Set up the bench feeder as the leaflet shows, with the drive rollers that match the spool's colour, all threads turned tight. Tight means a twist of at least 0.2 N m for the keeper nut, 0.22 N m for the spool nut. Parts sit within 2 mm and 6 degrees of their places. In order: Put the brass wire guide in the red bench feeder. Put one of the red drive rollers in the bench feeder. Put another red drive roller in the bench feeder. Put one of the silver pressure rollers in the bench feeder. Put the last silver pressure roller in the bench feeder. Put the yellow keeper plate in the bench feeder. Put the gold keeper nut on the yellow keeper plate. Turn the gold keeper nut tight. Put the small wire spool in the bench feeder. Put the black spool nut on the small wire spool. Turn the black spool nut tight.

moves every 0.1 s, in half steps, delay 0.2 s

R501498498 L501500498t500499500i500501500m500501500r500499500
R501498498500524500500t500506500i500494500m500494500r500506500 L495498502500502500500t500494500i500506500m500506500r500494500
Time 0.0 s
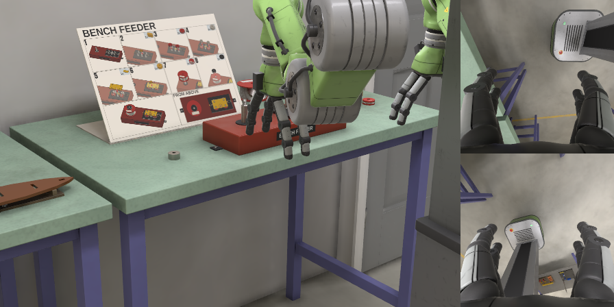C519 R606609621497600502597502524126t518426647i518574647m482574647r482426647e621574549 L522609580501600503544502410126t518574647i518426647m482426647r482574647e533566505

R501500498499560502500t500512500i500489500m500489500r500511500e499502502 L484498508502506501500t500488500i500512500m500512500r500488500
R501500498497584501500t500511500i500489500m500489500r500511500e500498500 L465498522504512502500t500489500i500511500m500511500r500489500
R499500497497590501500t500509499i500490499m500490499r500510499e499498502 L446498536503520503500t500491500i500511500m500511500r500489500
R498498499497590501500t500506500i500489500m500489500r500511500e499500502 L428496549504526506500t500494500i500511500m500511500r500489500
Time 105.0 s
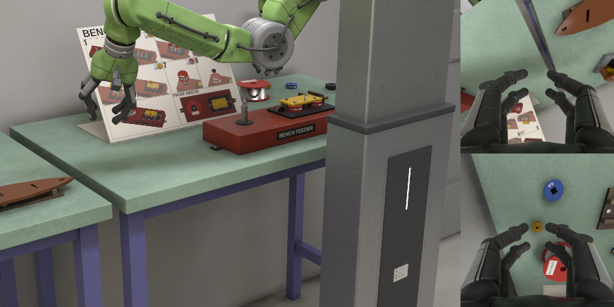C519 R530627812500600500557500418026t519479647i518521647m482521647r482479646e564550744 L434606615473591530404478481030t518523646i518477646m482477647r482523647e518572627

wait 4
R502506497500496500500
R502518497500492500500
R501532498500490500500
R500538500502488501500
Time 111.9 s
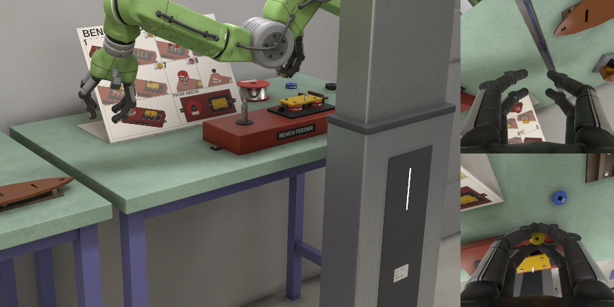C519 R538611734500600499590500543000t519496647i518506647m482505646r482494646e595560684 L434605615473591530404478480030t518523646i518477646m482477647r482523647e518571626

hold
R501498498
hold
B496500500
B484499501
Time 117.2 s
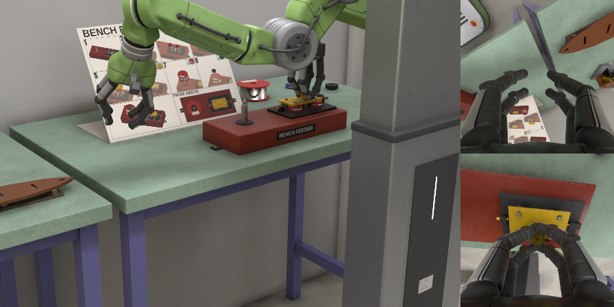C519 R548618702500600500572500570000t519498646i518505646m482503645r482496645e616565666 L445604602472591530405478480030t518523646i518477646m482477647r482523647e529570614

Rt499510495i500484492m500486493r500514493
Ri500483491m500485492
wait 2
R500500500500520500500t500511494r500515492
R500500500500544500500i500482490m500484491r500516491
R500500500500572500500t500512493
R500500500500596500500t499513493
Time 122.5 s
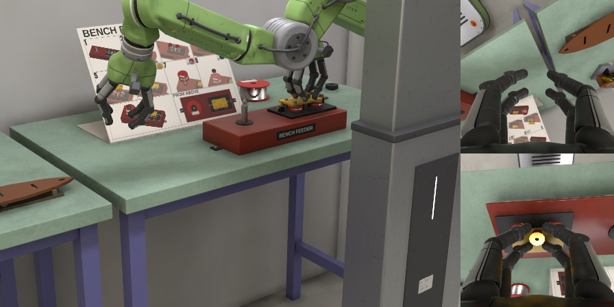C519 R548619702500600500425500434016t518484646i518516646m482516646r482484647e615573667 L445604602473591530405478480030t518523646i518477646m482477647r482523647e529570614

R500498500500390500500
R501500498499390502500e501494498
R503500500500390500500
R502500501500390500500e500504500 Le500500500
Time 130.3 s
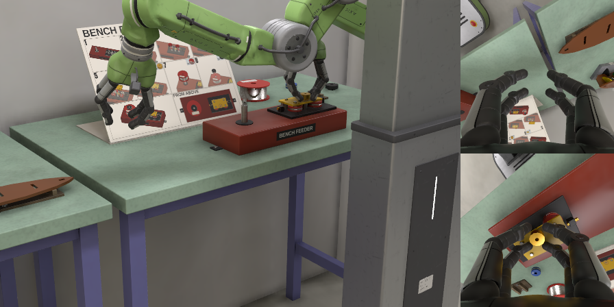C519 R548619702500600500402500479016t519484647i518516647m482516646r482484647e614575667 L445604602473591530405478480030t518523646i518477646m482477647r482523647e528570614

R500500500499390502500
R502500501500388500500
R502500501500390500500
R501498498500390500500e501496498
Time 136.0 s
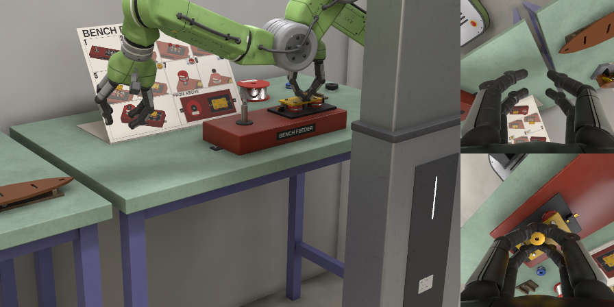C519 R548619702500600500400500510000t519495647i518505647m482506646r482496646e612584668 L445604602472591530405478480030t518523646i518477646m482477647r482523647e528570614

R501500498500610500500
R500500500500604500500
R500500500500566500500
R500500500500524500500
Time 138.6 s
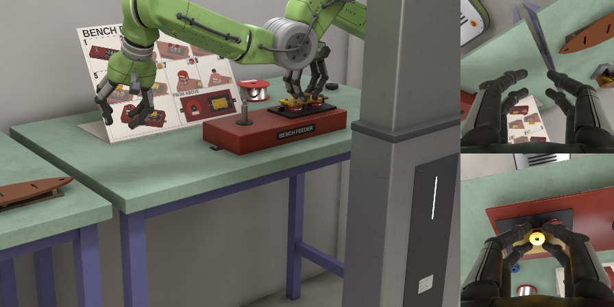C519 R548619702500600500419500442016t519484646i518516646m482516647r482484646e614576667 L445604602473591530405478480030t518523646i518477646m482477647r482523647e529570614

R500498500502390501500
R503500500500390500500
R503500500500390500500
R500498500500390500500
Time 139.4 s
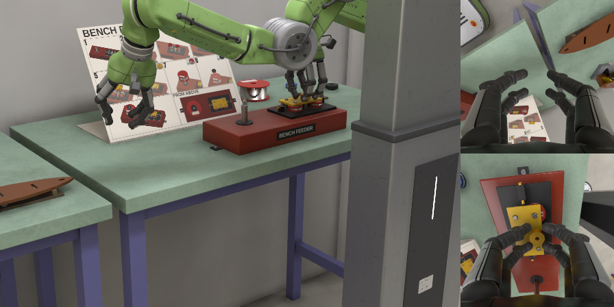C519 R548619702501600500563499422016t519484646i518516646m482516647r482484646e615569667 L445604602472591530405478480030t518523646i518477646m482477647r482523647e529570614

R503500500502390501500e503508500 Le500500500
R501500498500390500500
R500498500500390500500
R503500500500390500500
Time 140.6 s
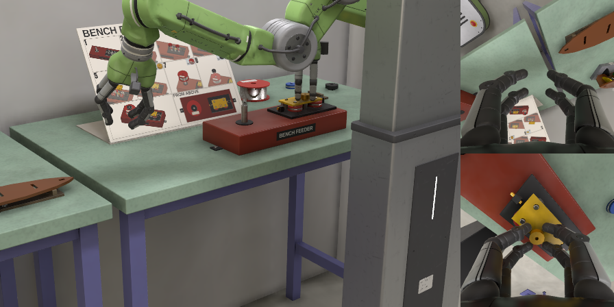C519 R548619702500600500502500600016t519484646i518516646m482516647r482484646e616562666 L445604602473591530405478480030t518523646i518477646m482477647r482523647e528570614

hold
Rt500505500i500496500m500495500r500505500e500512500 Le500498500
hold
Rt500505500i500496500m500495500r500505500
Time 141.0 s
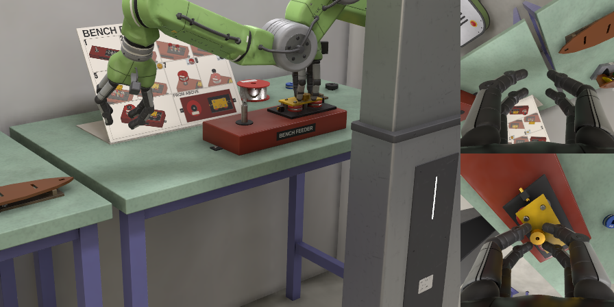C519 R548619702500600500492500600016t519484646i518516646m482516647r482484646e616561666 L445604602473591530405478480030t518523646i518477646m482477647r482523647e528570614

R502500501500502500500t500505500i500495500m500495500r500505500
R502500501500508500500t500505500m500495500r500505500
R501500498500516500500t500505500i500495500m500494500r500505500
R501500498500532500500t500504500i500495500r500505500
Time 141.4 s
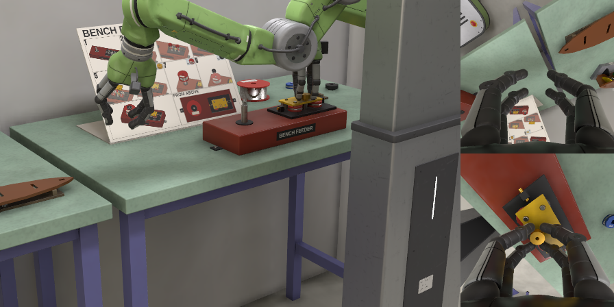C519 R548619702500600500492500600005t519490647i518511646m482510647r482490647e616563666 L445604602473591530405478480030t518523646i518477646m482477647r482523647e529570614

R500500500500550500500i500495500
R502500501500576500500t500505498i500492497m500491496r500508497
R502500501500598500500t500510496i500487494m500485493r500513494
R500500500500608500500t500512495i500486493m500483492r500515493
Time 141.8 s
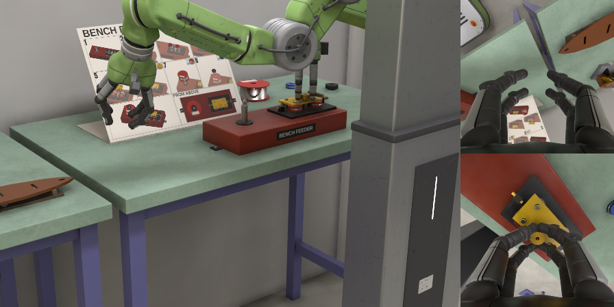C519 R548619702500600500515500599000t519494647i518507647m482507648r482494647e616564666 L445604602473591530405478480030t518523646i518477646m482477647r482523647e529570614

R500500500500610500500t499513494i500484492m500481491r500517491
R500500500500612500500t499511494i500485492m500483491r500516492
R502498501500612500500
R502498501501610498500t500512494i500484492m500482491r500517492
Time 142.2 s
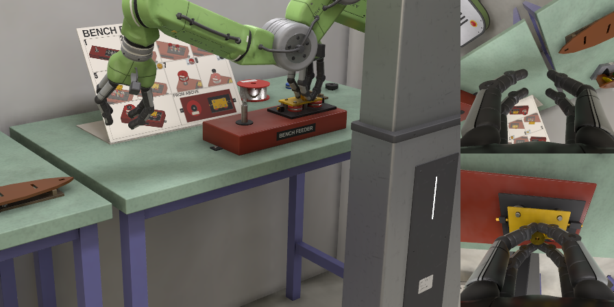C519 R548619702500600500579500561000t519495647i518506647m482506647r482495647e615569666 L445604602473591530405478480030t518523646i518477646m482477647r482523647e529570614

R500500500501610498500t500514493i500481490m500479489r500520489
R500500500500610500500
R502498501500610500500m500480489r500519490
R502500501500610500500
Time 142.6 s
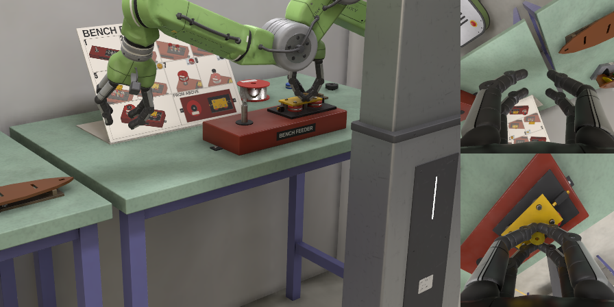C519 R548619702500600500599500483000t519495647i518506646m482506647r482495647e615573667 L445604602473591530405478480030t518523646i518477646m482477647r482523647e529570614

R500500500500610500500
R500498500500612500500
R500500500498612499500e497506500
R500500500498610499500e500496500
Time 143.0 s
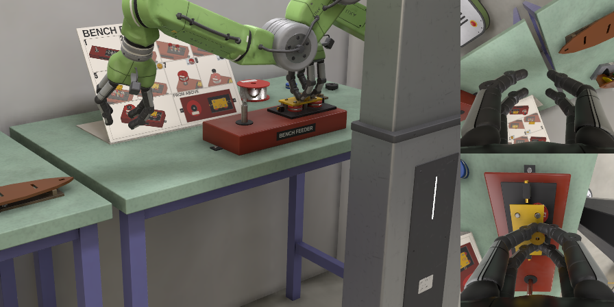C519 R548619702500600500555500417000t519496647i518506646m482506647r482495647e614578667 L445604602473591530405478480030t518523646i518477646m482477647r482523647e529570614

R501500498500610500500e501496498
R501500498500610500500e501500498
R500500500500612500500
R502500501500612500500e500504500
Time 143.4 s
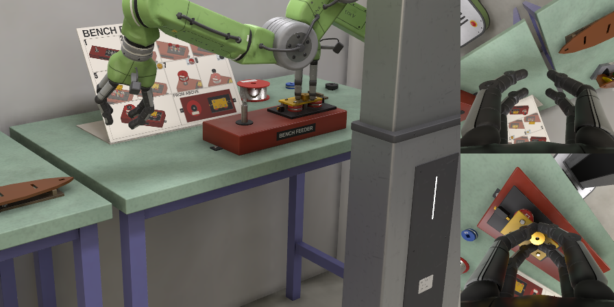C519 R548619702500600500477500403000t519496647i518506646m482506647r482495647e613578668 L445604602472591530405478480030t518523646i518477646m482477647r482523647e529570614

R500500500500610500500e501498498 Le498506499
R500500500500610500500e501496498
R500498500500610500500e500500500
R500500500500610500500e500502500
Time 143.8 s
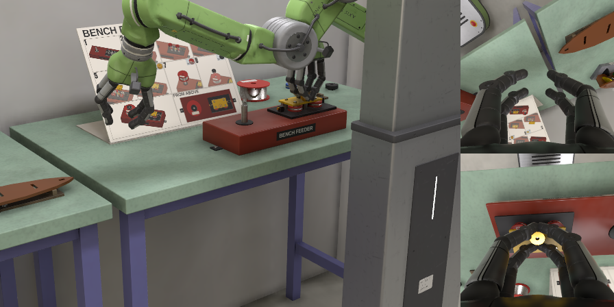C519 R548619702500600500413500450000t519496647i518506646m482506647r482495647e613579668 L445604602473591530405478480030t518523646i518477646m482477647r482523647e529570614

R500500500500612500500e500502500
R503498500500612500500e501500498
R503500500500610500500e500502500
R500500500500610500500
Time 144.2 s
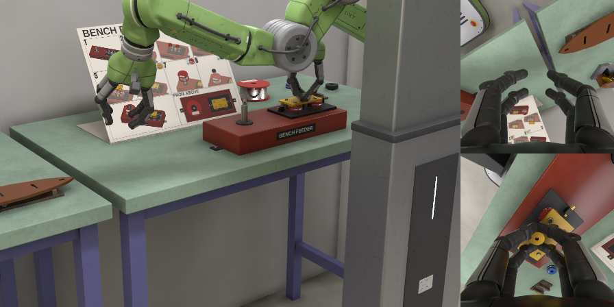C519 R548619702500600500405500530000t519496647i518506646m482506647r482495647e613579668 L445604602472591530405478480030t518523646i518477646m482477647r482523647e528571614

R500500500500604500500
R501500498500566500500t499514493i500480490m500478489r500520489
Rt499513493i500481490m500480489r500519490
R500500500t499511494i500484492m500482491r500516491
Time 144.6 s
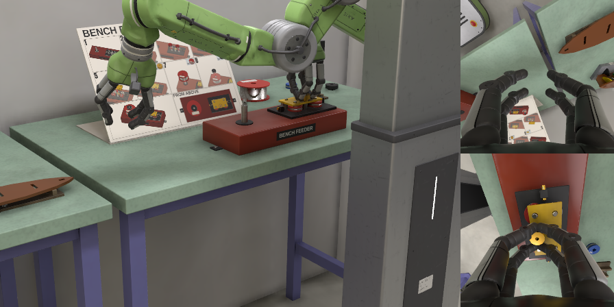C519 R548619702500600500455500589000t519496647i518506646m482506647r482495647e613581668 L445604602473591530405478480030t518523646i518477646m482477647r482523647e528571614

hold
hold
Rt500506496i500490494m500488493r500510494
Rt500496499i500501498m500501498r500498498
Rt500490500i500509500m500509500r500490500
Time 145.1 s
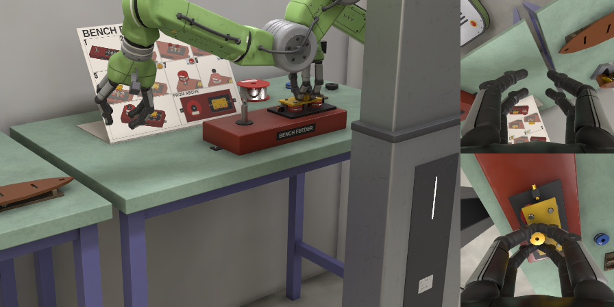C519 R548619702500600500464500593000t519495646i518506646m482506647r482495646e612582668 L445604602473591530405478480030t518523646i518477646m482477647r482523647e528571614

R501498498502498501500t500490501i500510501m500510501r500490501
R501498498502492501500m500508501r500491502
R503500500500486500500r500496501
R502500501500470500500r500499500
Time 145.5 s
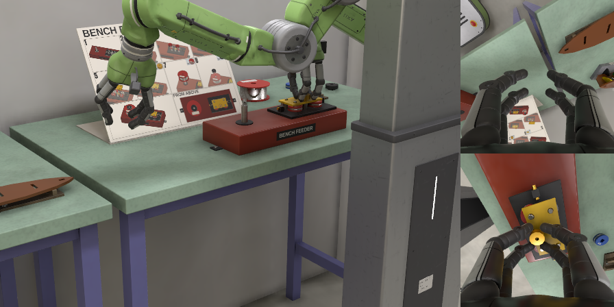C519 R548619702500600501463499593012t519485647i518514646m482514647r482486646e613582668 L445604602473591530405478480030t518523646i518477646m482477647r482523647e528571614

R502500501500450500500
R501500498500422500500
R501498498500400500500e505476496 Le500502500
R503500500500392500500
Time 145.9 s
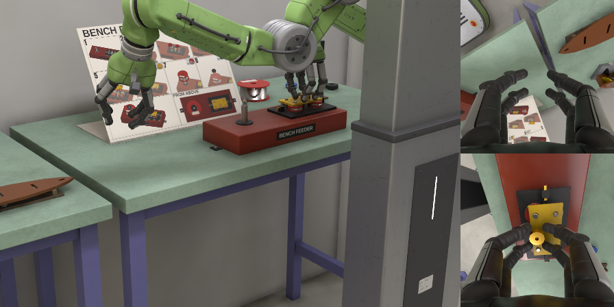C519 R548619702500600501438500578016t519484647i518516647m482516647r482484647e613581668 L445604602473591530405478480030t518523646i518477646m482477647r482523647e528571614

R502500501499390502500
R502500501500390500500
R500498500500390500500
R501500498500390500500
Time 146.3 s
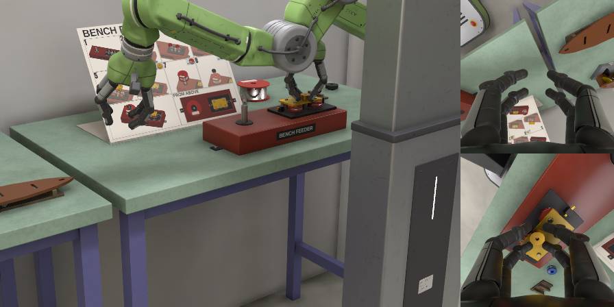C519 R548619702499600500400499510016t519484647i518516647m482516647r482484647e614577667 L445604602473591530405478480030t518523646i518477646m482477647r482523647e528571614

R503500500500390500500
R503498500500390500500
R500498500500390500500
R500500500500390500500
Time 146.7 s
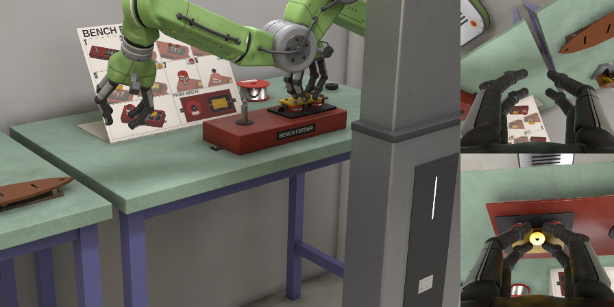C519 R548619702500600500425500434016t519484647i518516647m482516647r482484647e615573667 L445604602473591530405478480030t518523646i518477646m482477647r482523647e528571614

R500500500500390500500e501496498
R502498501500390500500
R503498500500390500500e501498498
R501498498499388502500e500506500 Le502494501
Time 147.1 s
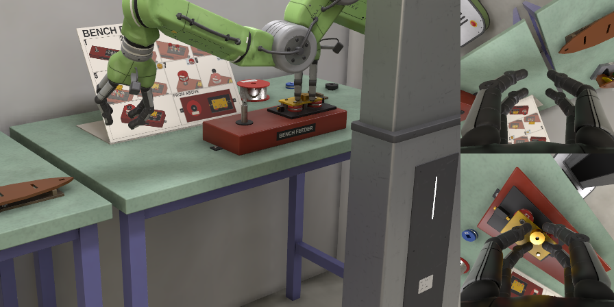C519 R548619702500600500496500400016t519484647i518516647m482516647r482484647e615570667 L445604602472591530405478480030t518523646i518477646m482477647r482523647e528571614

R500500500499388502500
R502500501500390500500e500498500
R502500501500390500500e500502500
R500498500502390501500
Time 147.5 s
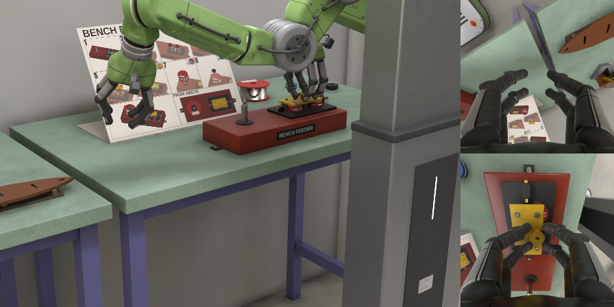C519 R548619702500600499571499430016t519484647i518516647m482516647r482484647e615570667 L445604602472591530405478480030t518523646i518477646m482477647r482523647e528570614

R500498500502390501500e503498500
R501500498500390500500e500508500 Le500500500
R501500498500388500500
R500498500500388500500
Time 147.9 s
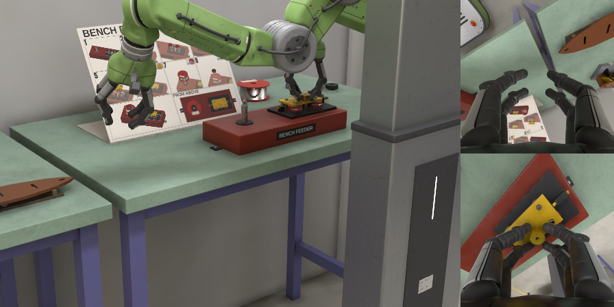C519 R548619702500600500600500503016t519484647i518516647m482516647r482484647e615569667 L445604602473591530405478480030t518523646i518477646m482477647r482523647e528571614

R503500500500390500500
R503500500500390500500
R502500501500390500500
R500498500499390502500
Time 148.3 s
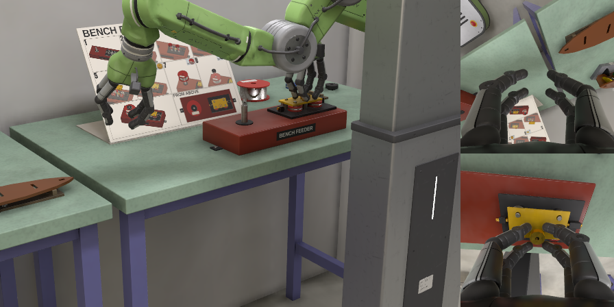C519 R548619702500600501566499575016t519484647i518516647m482516647r482484647e616567666 L445604602473591530405478480030t518523646i518477646m482477647r482523647e528571614

R501500498499398502500
R503500500500434500500
hold
hold
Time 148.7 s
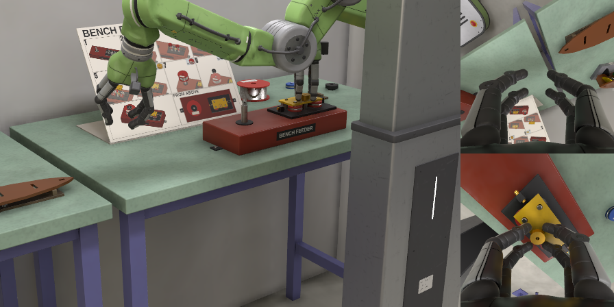C519 R548619702500600500496500600016t519484647i518516647m482516647r482484647e616563666 L445604602473591530405478480030t518523646i518477646m482477647r482523647e528571614

hold
Rt500506500i500495500m500494500r500505500e497506500
hold
R500500500500502500500t500506500i500495500m500494500r500505500
Rt500506500i500495500m500494500r500505500
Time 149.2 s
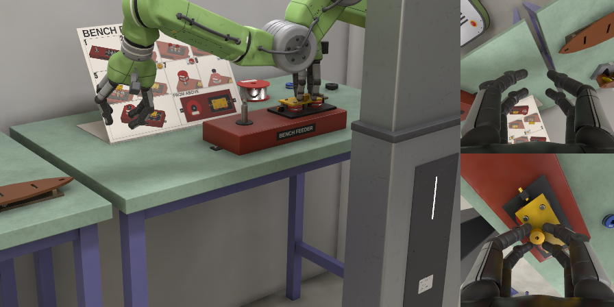C519 R548619702500600501492499600014t519485647i518515647m482515647r482485647e616563666 L445604602472591530405478480030t518523646i518477646m482477647r482523647e528571614

R501500498500506500500t500506500i500495500m500494500r500505500
R501500498500514500500i500495500r500505500
R502500501500532500500t500502499i500498499m500497499r500502499
R502500501500552500500t500507497i500490496m500489495r500509496
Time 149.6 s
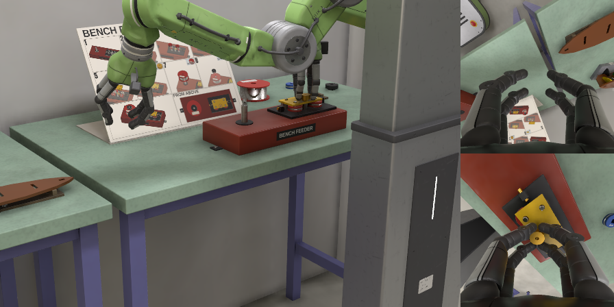C519 R548619702500600500494500600000t519494647i518509647m482508647r482491647e616564666 L445604602473591530405478480030t518523646i518477646m482477647r482523647e528571614

R500500500500578500500t500512494i500484492m500482491r500516492
R500500500500598500500i500485493m500484492r500515493
R500498500500608500500i500485493m500484492r500515493
R500498500500610500500t499512494i500483492m500482491r500517492
